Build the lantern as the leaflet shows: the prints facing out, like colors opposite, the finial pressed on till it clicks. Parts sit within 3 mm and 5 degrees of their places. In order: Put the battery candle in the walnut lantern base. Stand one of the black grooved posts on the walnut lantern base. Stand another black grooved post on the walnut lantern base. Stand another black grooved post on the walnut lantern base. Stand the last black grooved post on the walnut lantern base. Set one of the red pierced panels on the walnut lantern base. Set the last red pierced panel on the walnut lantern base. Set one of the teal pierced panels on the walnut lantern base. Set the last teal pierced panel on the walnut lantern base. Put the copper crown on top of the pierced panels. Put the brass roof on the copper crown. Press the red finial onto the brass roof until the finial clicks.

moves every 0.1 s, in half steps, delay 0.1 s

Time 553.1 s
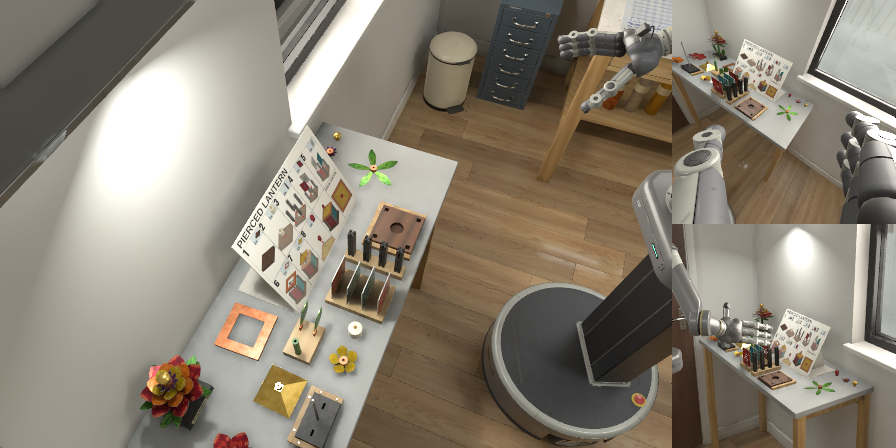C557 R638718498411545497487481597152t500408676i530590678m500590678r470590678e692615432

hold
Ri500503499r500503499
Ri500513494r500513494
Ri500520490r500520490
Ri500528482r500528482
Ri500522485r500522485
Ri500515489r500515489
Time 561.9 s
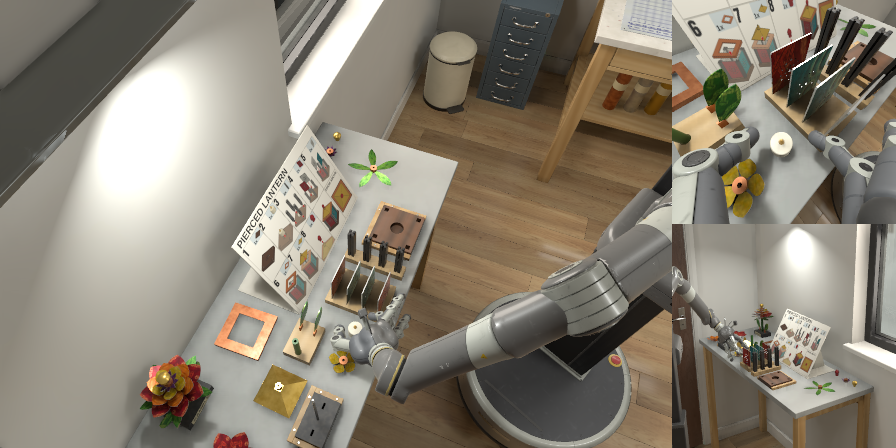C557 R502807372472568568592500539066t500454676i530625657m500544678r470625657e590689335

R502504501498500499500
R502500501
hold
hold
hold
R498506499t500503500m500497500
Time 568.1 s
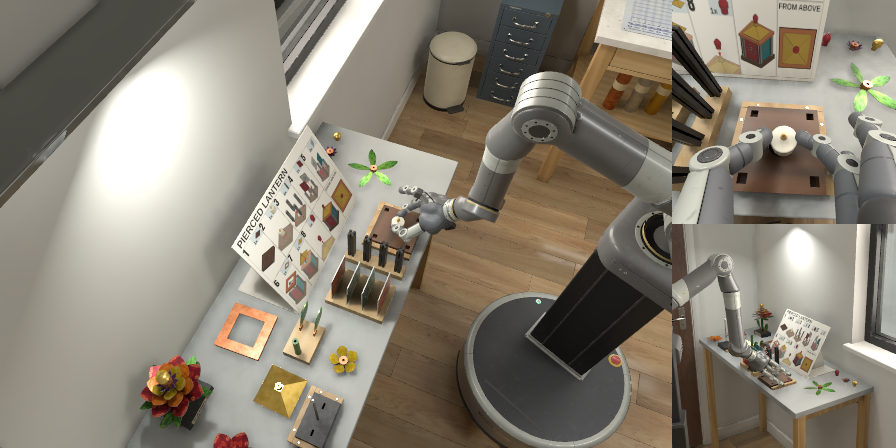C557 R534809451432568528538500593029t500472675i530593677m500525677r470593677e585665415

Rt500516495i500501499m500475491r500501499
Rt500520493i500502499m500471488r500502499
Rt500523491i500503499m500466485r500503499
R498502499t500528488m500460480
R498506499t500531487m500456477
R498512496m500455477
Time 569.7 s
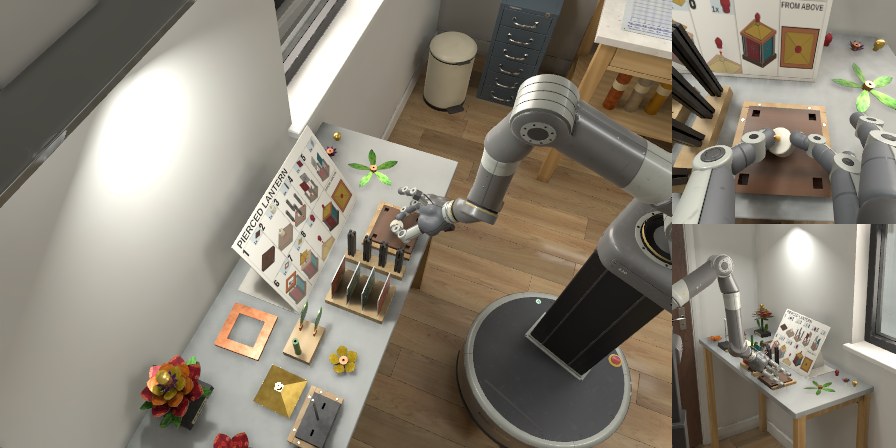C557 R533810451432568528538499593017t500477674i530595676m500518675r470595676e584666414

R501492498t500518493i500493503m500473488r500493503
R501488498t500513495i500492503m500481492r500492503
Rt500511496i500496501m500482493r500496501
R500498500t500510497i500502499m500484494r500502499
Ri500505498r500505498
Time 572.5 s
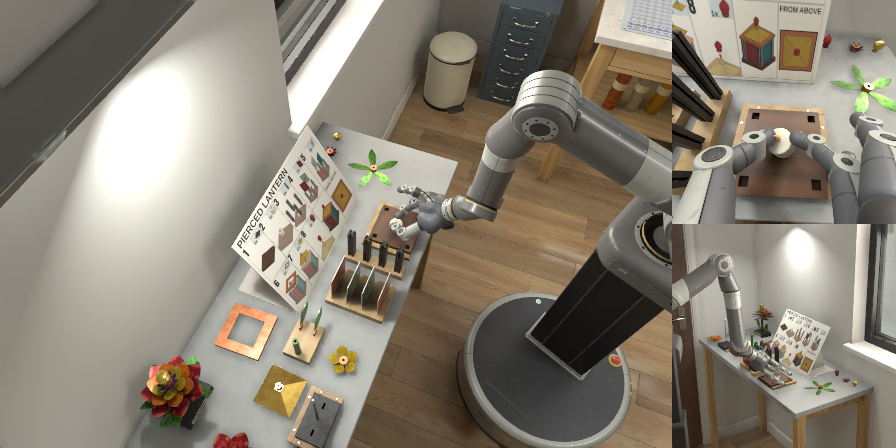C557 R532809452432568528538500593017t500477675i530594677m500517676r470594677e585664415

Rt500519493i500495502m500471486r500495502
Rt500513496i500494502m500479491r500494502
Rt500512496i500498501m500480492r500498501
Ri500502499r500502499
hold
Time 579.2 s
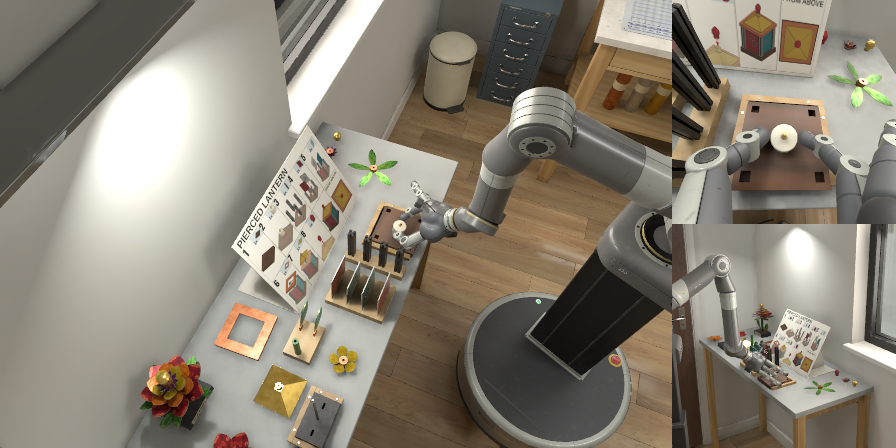C557 R535811449435568535541491591036t500469676i530625657m500528678r470624657e582667408

Rt500505499i500499501m500492498
Rt500516494i500496503m500473490r500494505
Rt500527489i500493506m500457479r500493506
Rt500531486i500492507m500454475r500493506
Rt500531486i500492506m500453475r500492506
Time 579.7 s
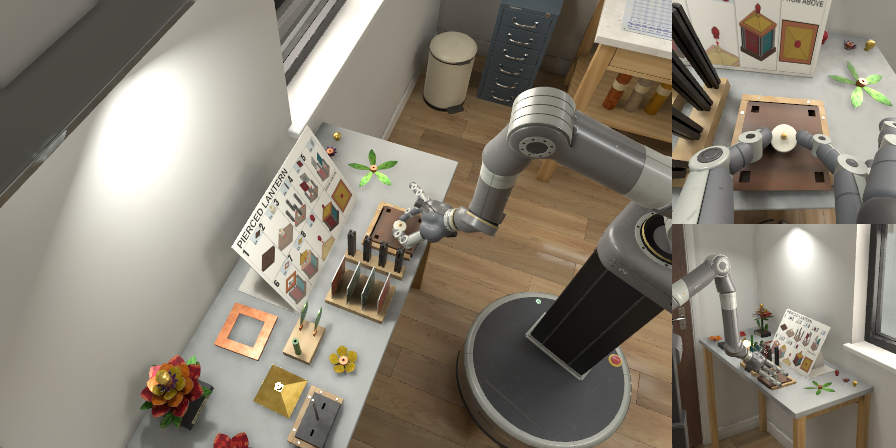C557 R535811449435568535541491591030t500472675i530620661m500525678r470619661e582667408

Rt500531486i500492506r500492506
Ri500492506m500454476r500492506
Ri500492505r500492505
R500500500498500499500i500492505r500492505
R500500500497500498500i500496503r500493504
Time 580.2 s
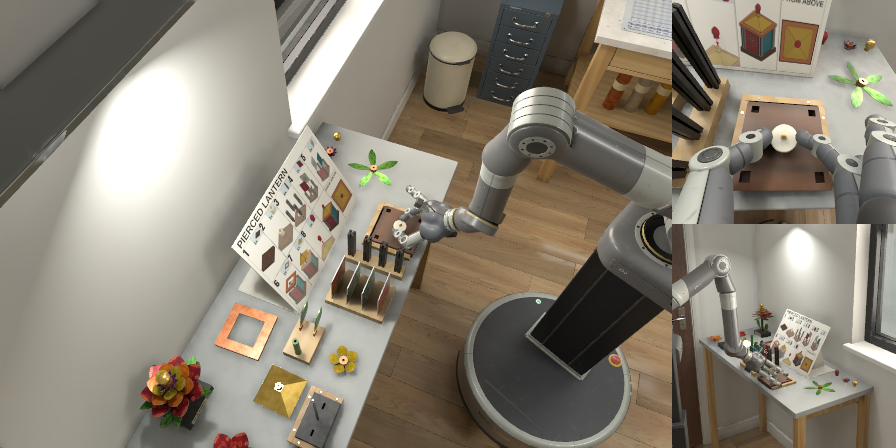C557 R535811449435568535541492591029t500473675i530608670m500525677r470608670e582667408

R500500503495500494500i500495503r500493504
R498500503490500490500
R497500505485500487500i500500499r500495502
R498500506485500487500i500499500r500496502
R499504504490500490500i500498501r500497501
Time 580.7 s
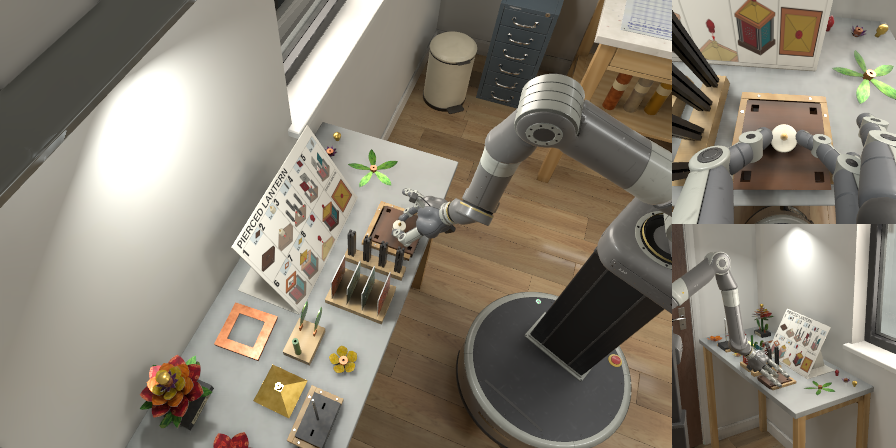C557 R534811449441576529540497591029t500473675i530603673m500525677r470599675e585663411

R500508503493500495500i500495503r500496501
R502512501
R502512501
hold
R503506500
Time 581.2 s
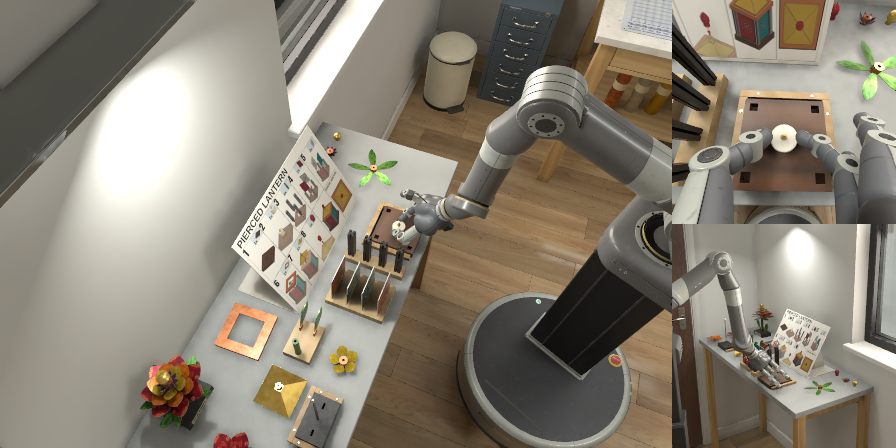C557 R534813450443578525540499592029t500473675i530598675m500525677r470594676e587662415

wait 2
R503504500t500516495m500475491
R503500500t500499500m500499500
Rt500498500m500501500
Rt500498500m500502500
R500502500t500497500m500503500
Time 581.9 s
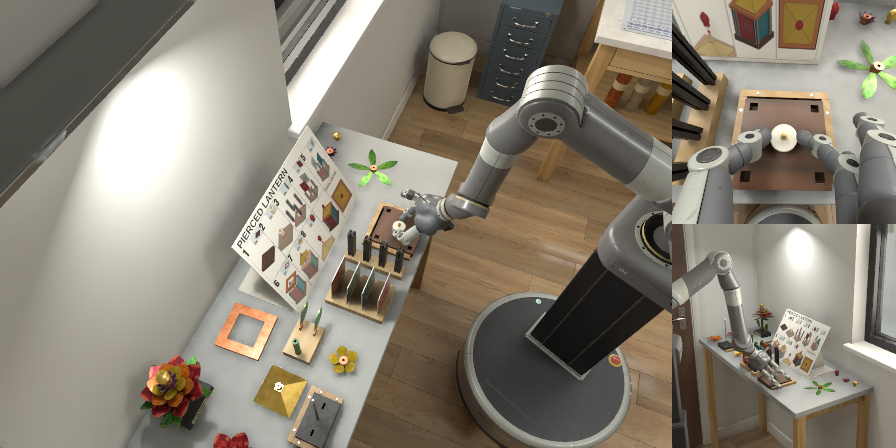C557 R535813450444579525540499592034t500470675i530598675m500528678r470594676e587662415

Rt500494500i500508496m500506500r500509496
Rt500493500i500515491m500506500r500519490
Rt500492500i500514491r500518490
R498500499t500493501i500517487m500502500r500516490
R498490499t500494501i500513489r500513490
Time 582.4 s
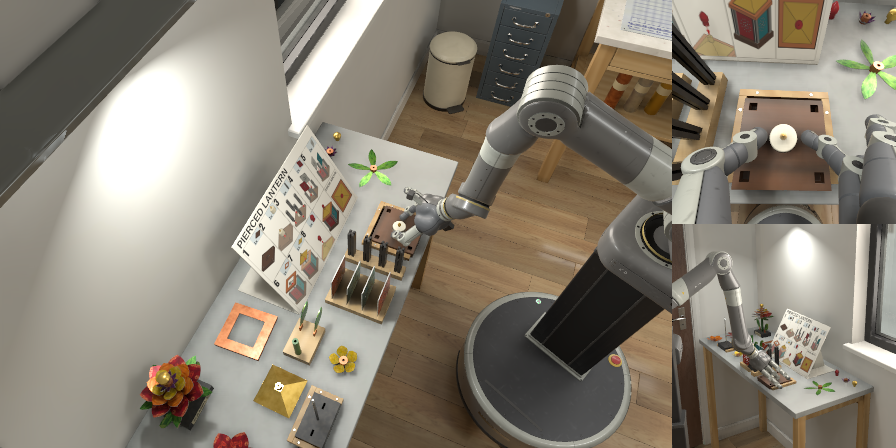C557 R535813450444579525540499591046t500464675i530612668m500534678r470611667e587662415

R500482500i500510492r500511492
R500476500t500501500i500505495r500507494
R500478500t500503500i500503498r500504497
R500488500
R499496502r500501499
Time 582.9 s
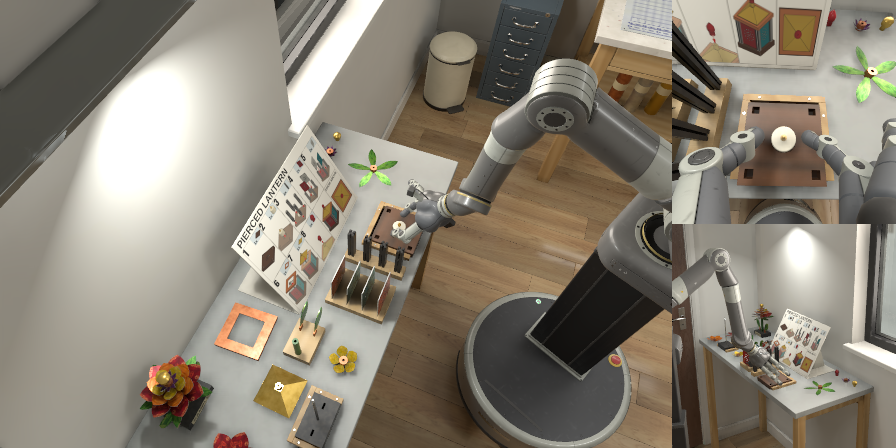C557 R535808450444579526540499592049t500462676i530625657m500534678r470624657e589658414

hold
hold
Rt500504500m500496500
Rt500512500i500501499m500488500
Rt500512500m500488500
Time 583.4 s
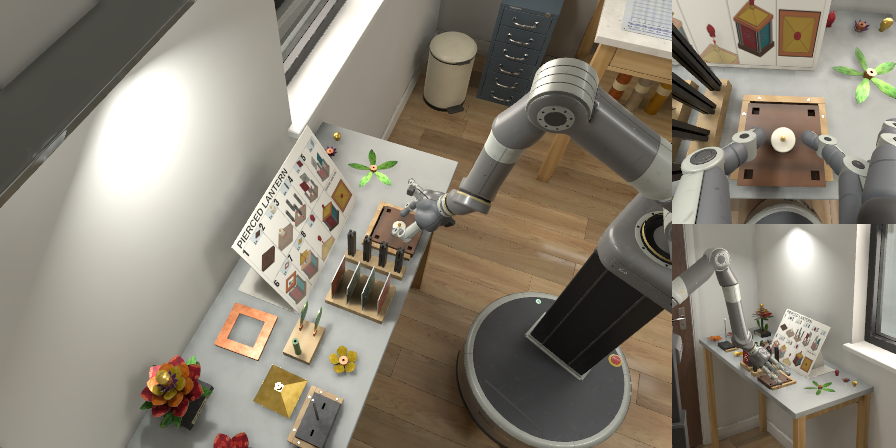C557 R534808450444579526540499592044t500465676i530624658m500533678r470621660e589657415

Rt500512500m500488500
Rt500503499i500501499m500495499
Rt500513496i500499501m500481493r500501499
Rt500503500i500502498m500498500r500504496
Rt500512496i500499500m500484494r500502498
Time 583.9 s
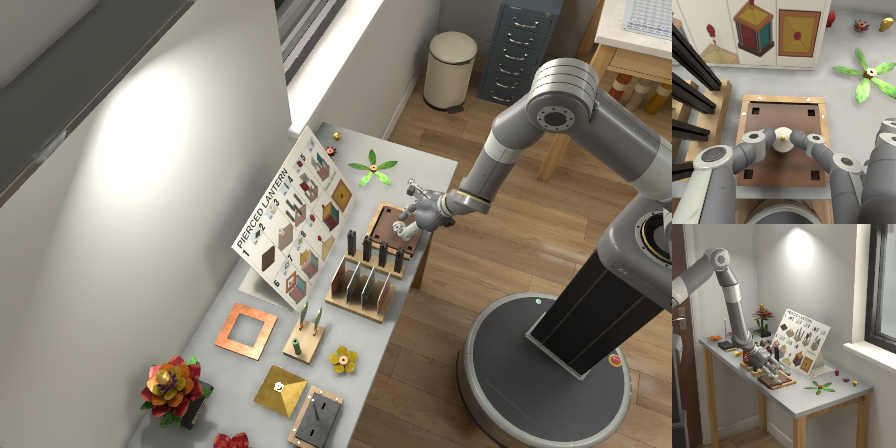C557 R534808450444579526540499592011t500479674i530622659m500514675r470620661e589658415

Rt500499502i500502498m500506504r500505496
Rt500506498i500501499m500492497r500503497
Rt500496502m500509504r500505496
Ri500505496m500506502r500505496
hold
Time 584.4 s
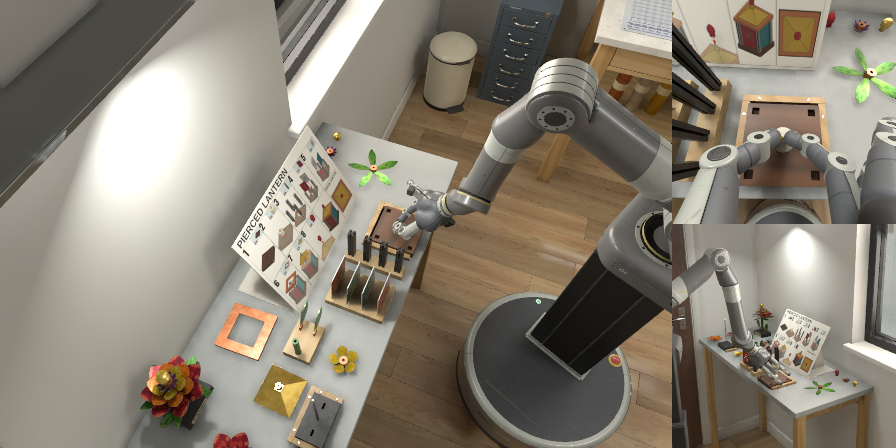C557 R534808450444579526540499592005t500483674i530620661m500512676r470621661e589658415

Rt500498501r500503497
hold
hold
R500504500
R501508498e493508495
R501512498e492510494
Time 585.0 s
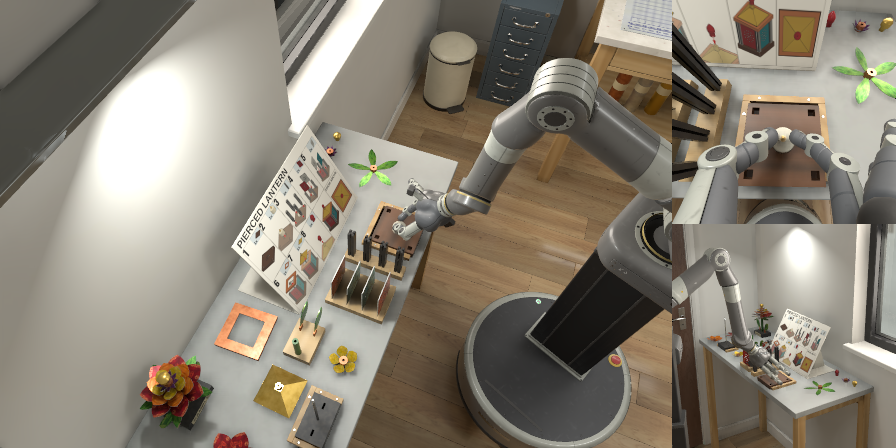C557 R534808450444579525540499592014t500480676i530625657m500517678r470625657e589658415

R500512500
R500514500
hold
R498500499500500500500
R498500499m500502502
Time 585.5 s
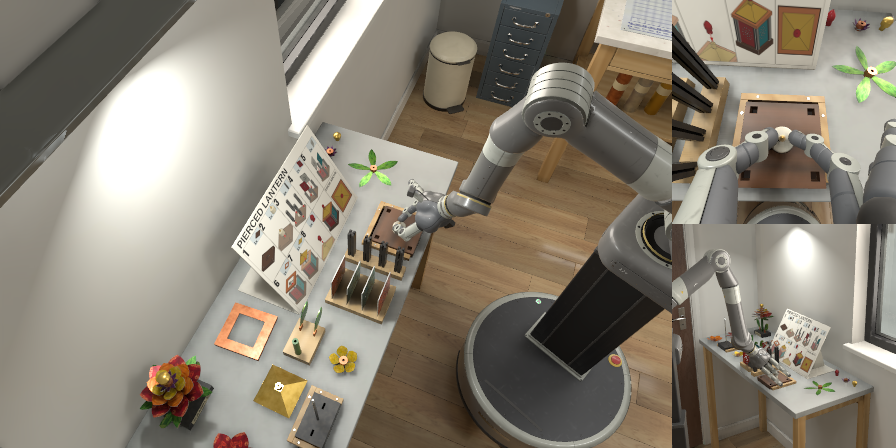C557 R535809450443578526540499592012t500480676i530625657m500516677r470625657e588660414

Rm500502502
hold
hold
hold
R500494500t500498500m500505501
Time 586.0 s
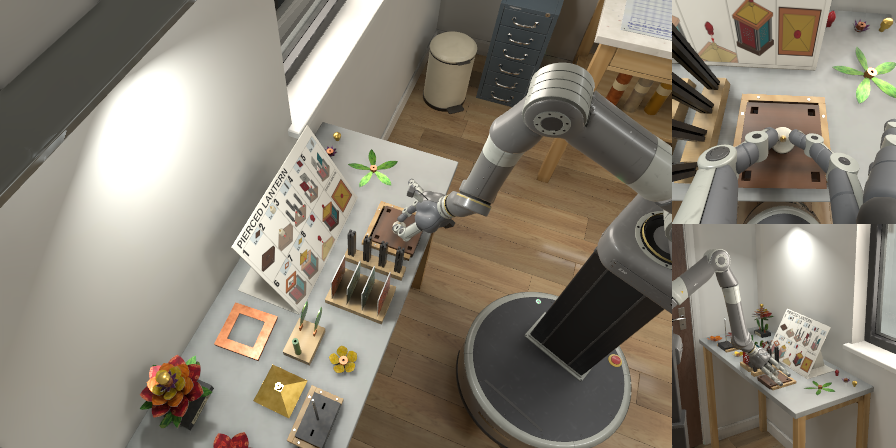C557 R534809450443578526540499592013t500480676i530625657m500517678r470625657e588659414

R500482500t500489500m500515501
R500460500t500484501m500518500
R498440499t500486500m500513499
R496424495t500491500m500506499
R489416488502500501500
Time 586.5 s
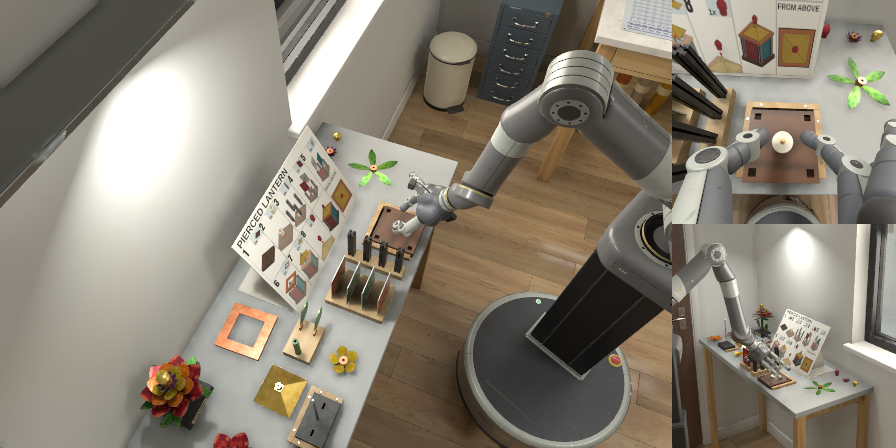C557 R534799450443578526540499591043t500467676i530625657m500533678r470625657e593652412

R475424470502500504500
R459438454505502506500
R446458441507502507500
R438472432508502510500e487504408
R438484432508502510500
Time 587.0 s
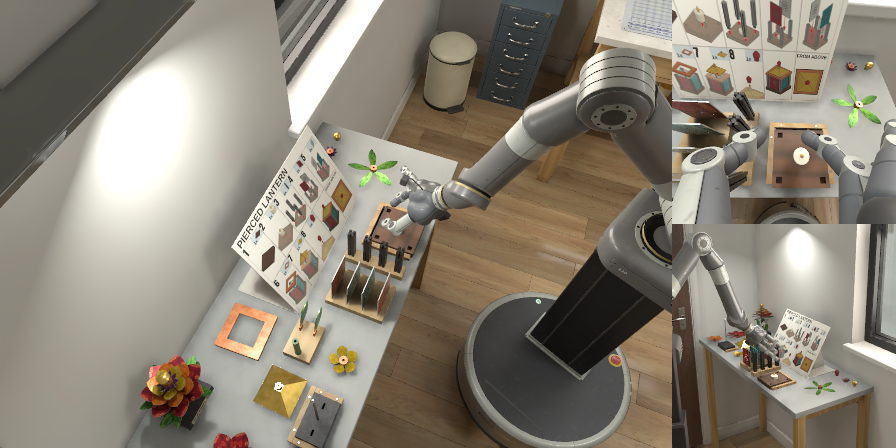C557 R524782439439574530541497591046t500464676i530625657m500534678r470625657e600640399

R444494437508502510500
R456508452505502506500
R470518467502502504500
R481518482
R491518491502500501500
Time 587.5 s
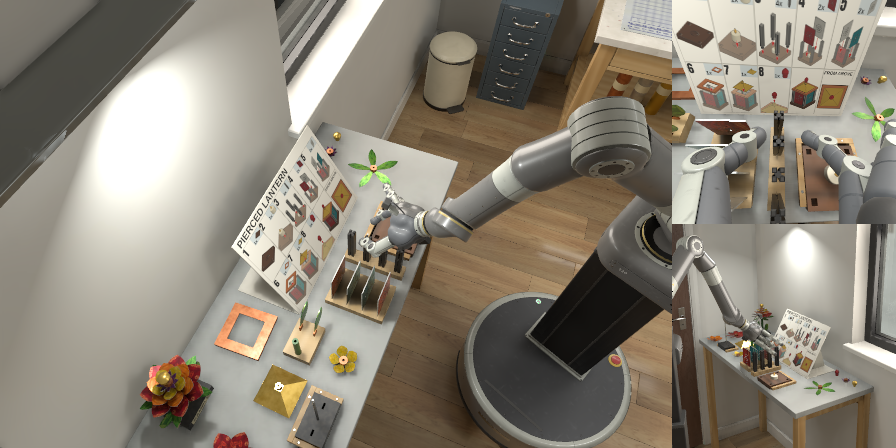C557 R511783425436569534543496590046t500464676i530625657m500534678r470625657e595646380

hold
R500504500
hold
hold
hold
R503506500t500505500m500495500
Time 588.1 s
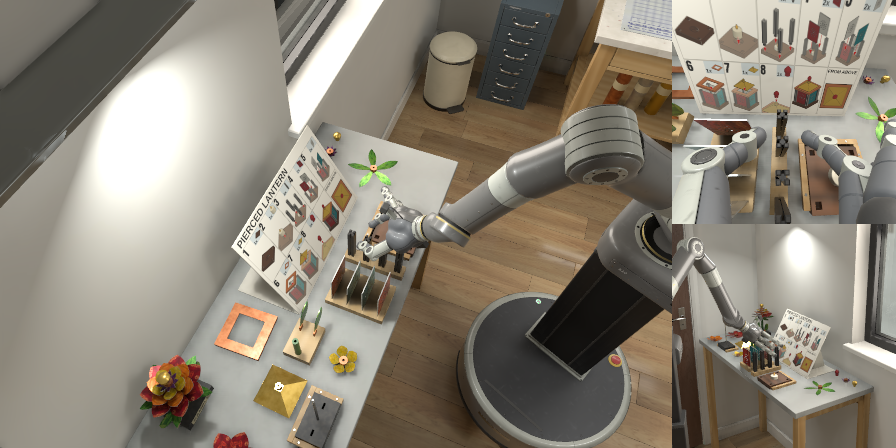C557 R511785425435568534543496590046t500464676i530625657m500534678r470625657e593649379

R503516500
R503526500500502500500t500505500m500495500
R501532498t500505500m500495500
R498526499t500505500m500495500
R500516500t500505500m500495500
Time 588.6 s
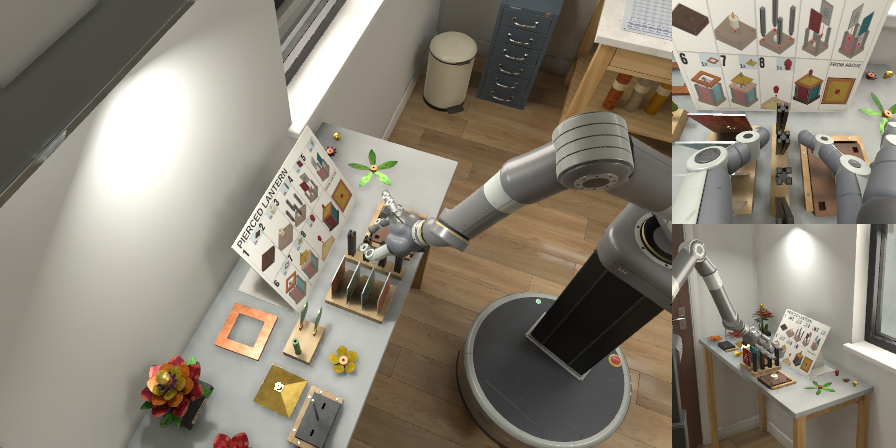C557 R511790424436568535544496590036t500469676i530625657m500529678r470625657e590652378

R502506501t500505500m500495500
Rt500505500m500495500
Rt500505500m500495500
Rt500505500m500495500
Rt500505500m500495500
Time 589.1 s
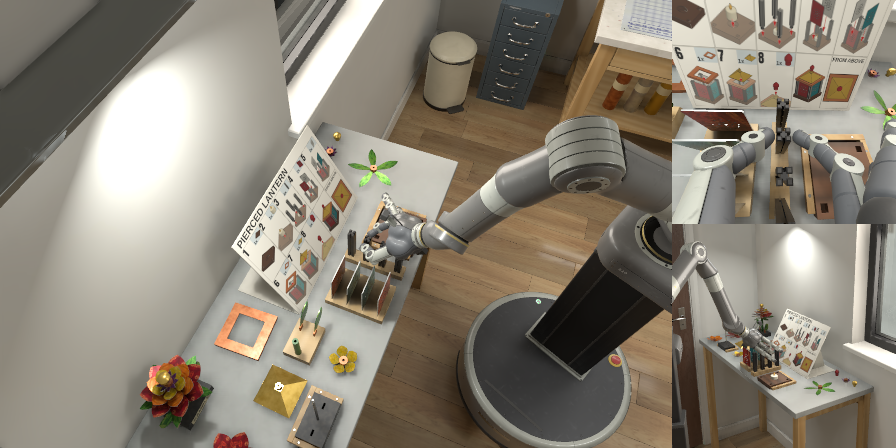C557 R511792425436568535544496590022t500476676i530625657m500521678r470625657e589654379

Rt500505500m500495500
Rt500502500m500495500
Rt500510496i500497502m500483493r500497503
Rt500521490i500494505m500467482r500493506
Rt500531483i500493506m500456471
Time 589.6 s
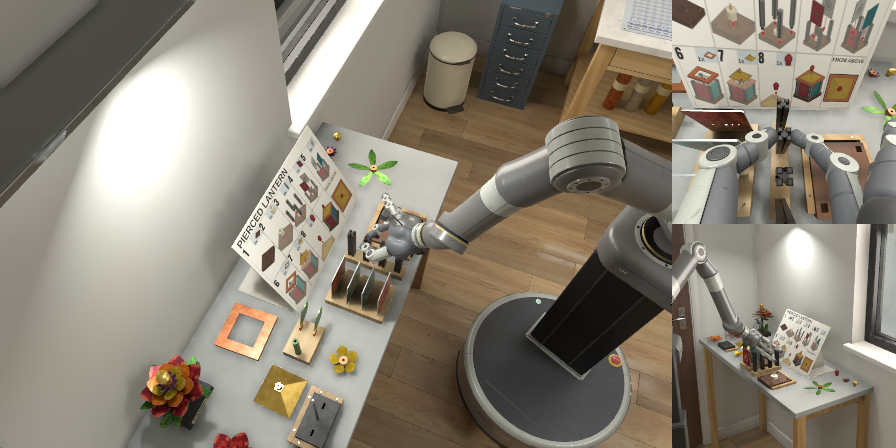C557 R511792425436568535544496590013t500480676i530624657m500517679r470625657e589654379

Rt500530484i500492506m500457473r500492506
R500500500t500530484i500492506m500457473r500492506
Rt500529485i500492506r500492506
Ri500492505m500456473r500492505
R500498500i500492505r500492505
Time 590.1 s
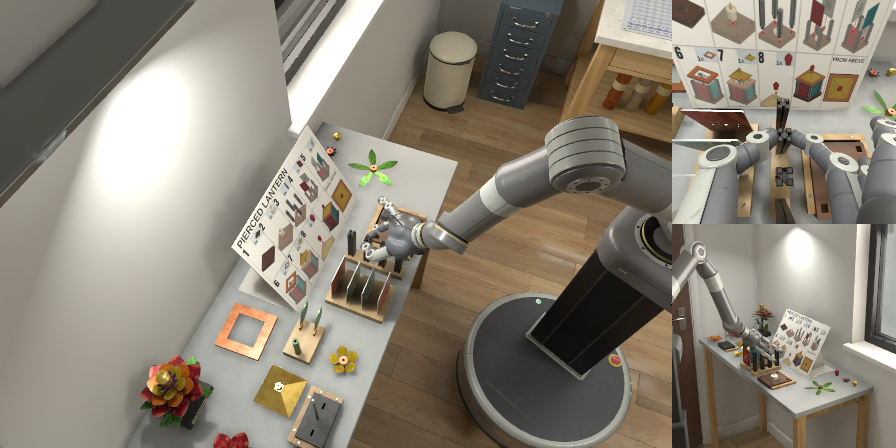C557 R511792425436568535544496590010t500482675i530613666m500515677r470613666e588654379

R500488500i500492505r500492505
R502478501i500492505r500492505
R506468512i500492505r500492504
R511464530
R521468554
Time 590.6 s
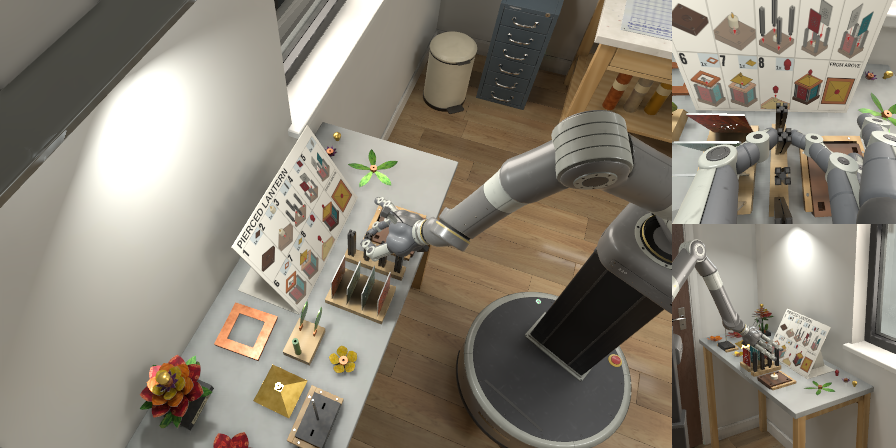C557 R511788426436568535544496590010t500482675i530601674m500515677r470601674e591651379

R530472575r500496502
R537480590
R542490597500498500500
R543500599e513494580
R541508592
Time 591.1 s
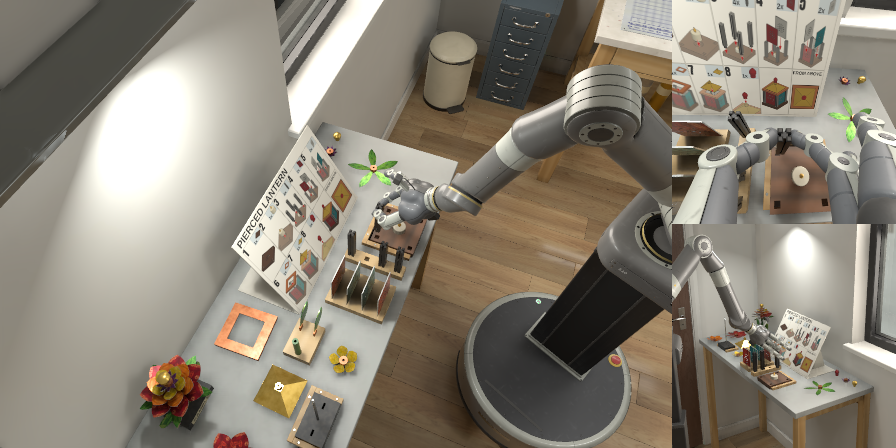C557 R520782446436568535544495590010t500482675i530598676m500515677r470595676e596644397

R531516578
R521522561
R514524536
R506520516
R502512504501500498500
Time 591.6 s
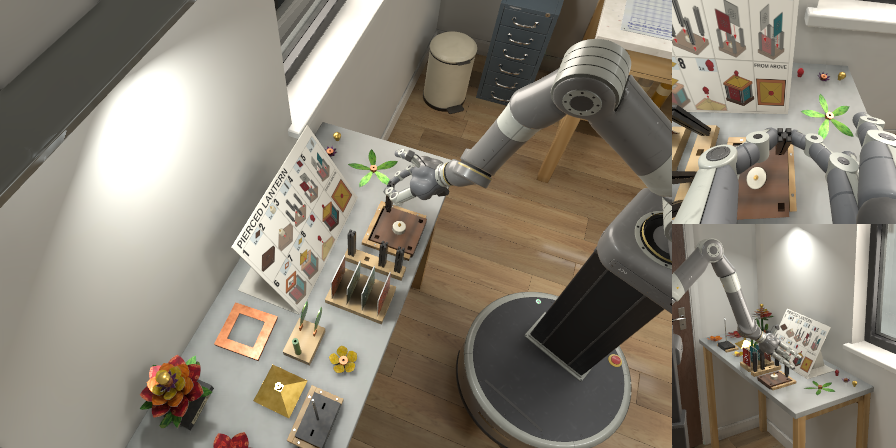C557 R528786465435568534543496590010t500482675i530598676m500515677r470595677e597647413

hold
R500498500
hold
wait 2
R500502500
R500506500
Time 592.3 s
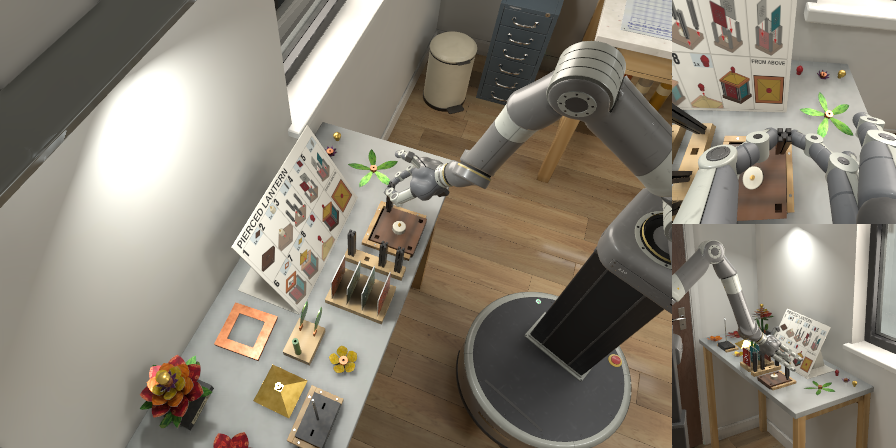C557 R528788466436569535543495590010t500482675i530598676m500515677r470595677e596649414

R500510500500502500500
R500512500
R501512498500502500500
R501510498
R500510500
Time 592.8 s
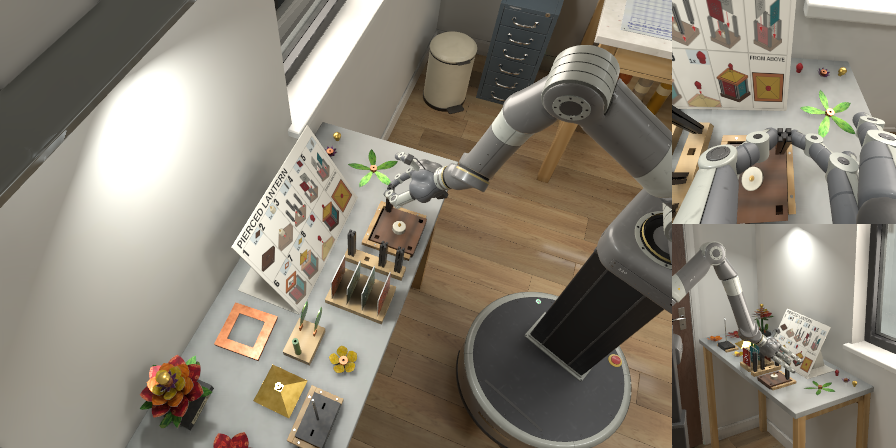C557 R528791466436569535544495590010t500482675i530598676m500515677r470595677e594651414

R500510500
R502512501
R502508501
R503508500
hold
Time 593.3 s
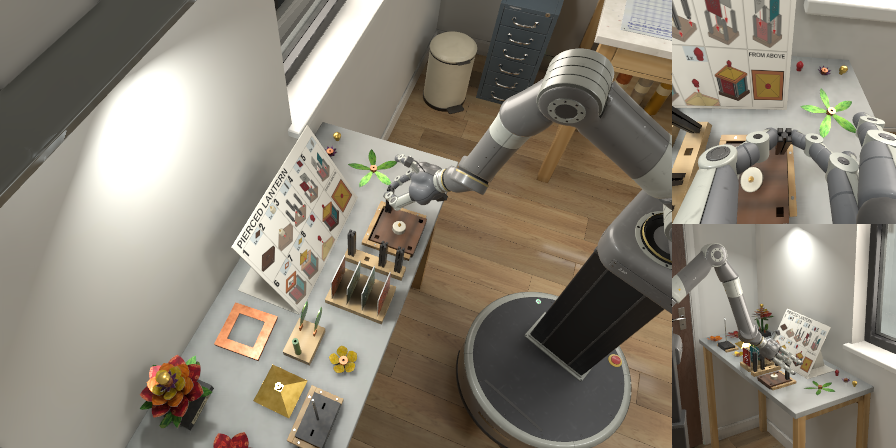C557 R528792466436568535544495590010t500482675i530598676m500515677r470595677e593653414

hold
R500506500t500524489m500463480
R500504500t500509496m500485494
Rt500499500m500500501
Rt500498500m500501500
Rt500497500m500503500
Rt500496500m500503499
Rt500493500i500512493m500508499r500514493
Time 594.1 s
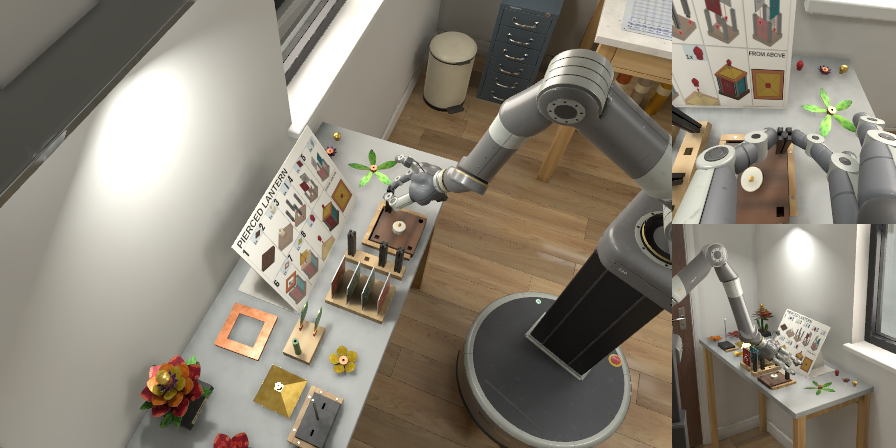C557 R528793466436569535544495590016t500479675i530598676m500518678r470595677e593653414

Rt500493500i500515491m500507500r500519490
Rt500496501i500515490r500518489
R500498500t500495501i500513490m500505501r500512491
R500490500t500491501i500512490m500509501r500510492
R500478500i500510492r500511491
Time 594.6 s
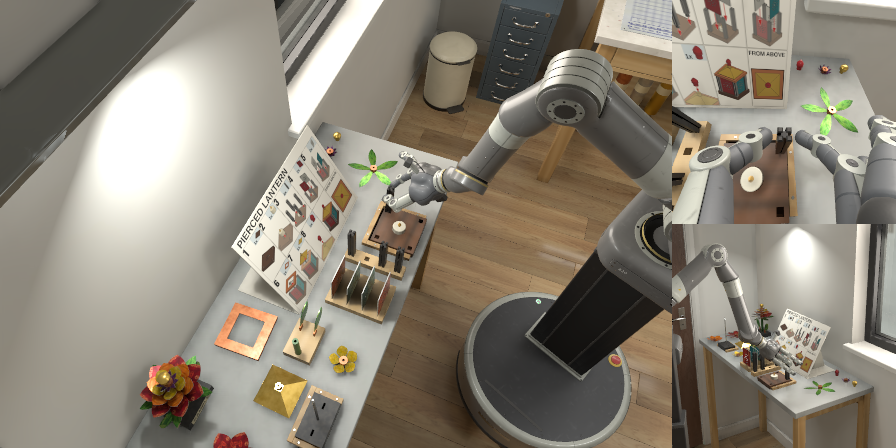C557 R528793466436569535544495590030t500472676i530614666m500526678r470613666e593653414

R498462496i500507495m500506500
R495454489
R487464474
R479478456
R467488435
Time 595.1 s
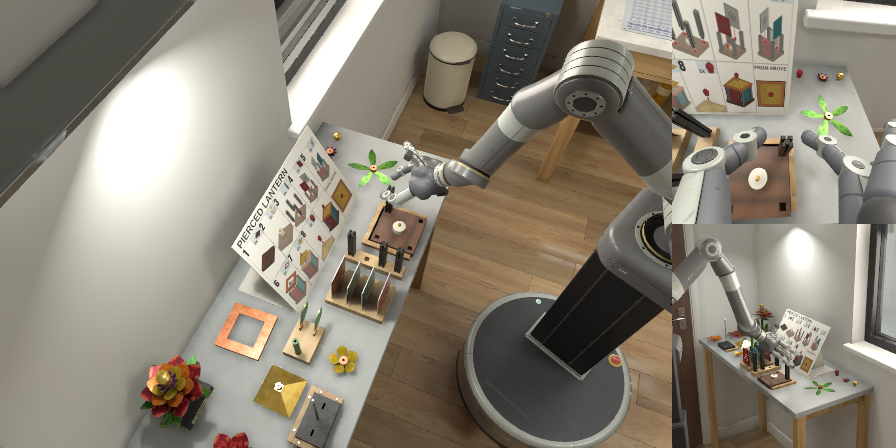C557 R527784463436568535544495590046t500464676i530625657m500534678r470624657e597646410

R457492421500498500500e488500430
R449492416
R442492415
R437494422499500502500
R436498431
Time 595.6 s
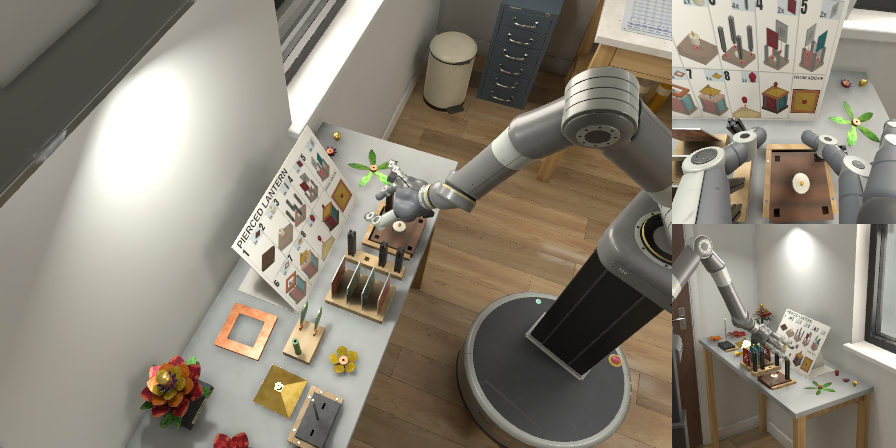C557 R514781443436569535543495590046t500464676i530625657m500534678r470624657e595645392

R445506447
R456514462
R473516479
R489516492
R497510498
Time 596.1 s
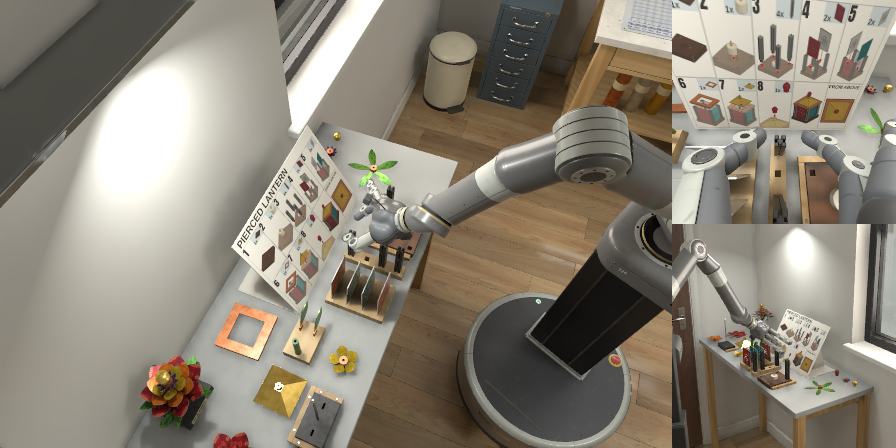C557 R500783430436568534543496590047t500464676i530625657m500534678r470624657e590652381

hold
R500500500
hold
hold
hold
